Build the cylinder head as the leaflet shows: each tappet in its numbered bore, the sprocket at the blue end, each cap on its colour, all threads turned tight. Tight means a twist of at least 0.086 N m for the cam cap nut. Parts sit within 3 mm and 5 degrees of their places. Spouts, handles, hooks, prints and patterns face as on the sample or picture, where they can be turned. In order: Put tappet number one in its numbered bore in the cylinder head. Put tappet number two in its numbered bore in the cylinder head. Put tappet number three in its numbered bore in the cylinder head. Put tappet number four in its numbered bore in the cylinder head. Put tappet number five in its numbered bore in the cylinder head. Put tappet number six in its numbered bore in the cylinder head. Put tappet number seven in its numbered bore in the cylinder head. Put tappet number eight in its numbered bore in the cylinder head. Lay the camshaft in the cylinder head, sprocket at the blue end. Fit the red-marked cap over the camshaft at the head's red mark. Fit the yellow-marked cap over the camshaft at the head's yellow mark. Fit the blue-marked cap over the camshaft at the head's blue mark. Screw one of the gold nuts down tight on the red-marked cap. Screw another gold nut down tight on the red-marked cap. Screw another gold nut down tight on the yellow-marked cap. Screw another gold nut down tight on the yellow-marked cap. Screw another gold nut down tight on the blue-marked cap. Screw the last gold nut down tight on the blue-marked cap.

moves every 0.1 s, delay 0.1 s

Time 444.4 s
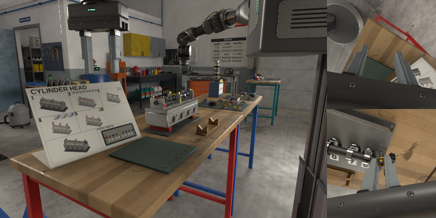C512 R532536596500600500501500600012e577445560 L467505364500600500403500523048e477415308

R499505500
R499506500
R500506500
R500506500
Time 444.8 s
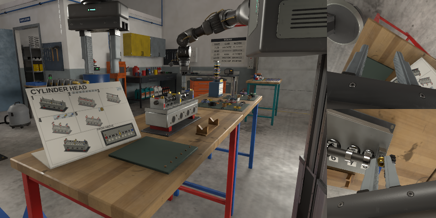C512 R532538596500600500501500600012e577445560 L467505364500600500403500523048e477415308

R500506500
R500506500
hold
hold
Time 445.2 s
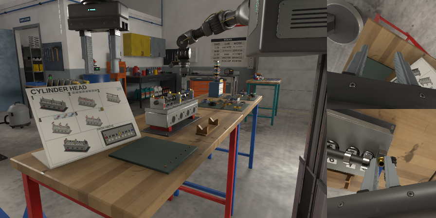C512 R532540596500600500501500600012e576447560 L467505364500600500403500523048e477415308

R501501500
hold
hold
R501501500500522500500
R501501500499545500500
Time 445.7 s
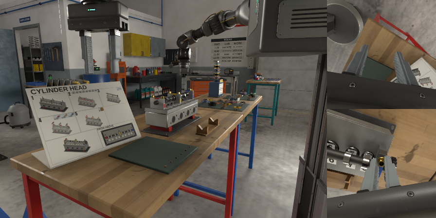C512 R532541596500600500502500600012e576447560 L467505364500600500403500523048e477415308

R501501500499561500500
R501501500499563500500
R501501500500564500500
R501501500500564500500
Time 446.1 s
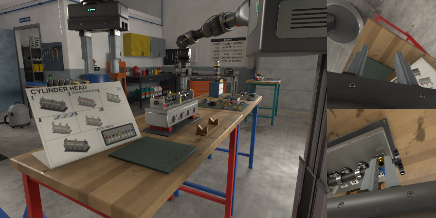C512 R532541596500600500571500570012e576449560 L467505364500600500403500523048e477415308

R501501500500562500500
R500501500499563500500
R500501500499562500500
R500501500500563500500
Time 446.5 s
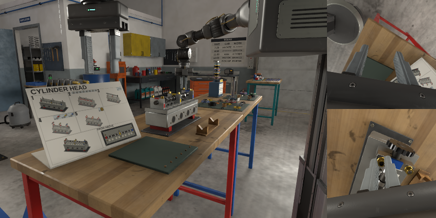C512 R532541596500600500600500496012e577452560 L467505364500600500403500523048e477415308

R500501500500562500500e500501500
R500501500500563500500
R500500500499563500500e498497500
R500500500499563500500
